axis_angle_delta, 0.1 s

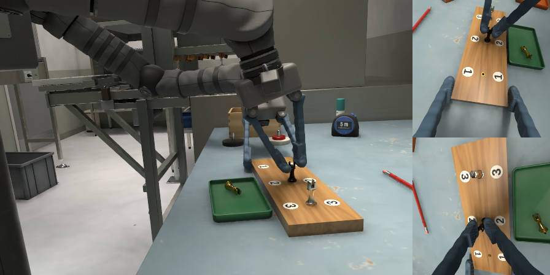R 709 101 836, 25 12 -96, -86 -42 -28, 11. L 657 224 802, 28 -65 -71, -92 -40 0, 100. Camera 778 -446 1009, -37 90 -22, 93 37 -7

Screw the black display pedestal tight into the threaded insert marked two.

right position: 0.0 0.0 0.0; rotation: 0.26 0.11 -0.96 34.9; gripper: 0.8
left position: 0.0 0.0 0.0; rotation: -0.29 -0.05 -0.96 0.1; gripper: 9.1
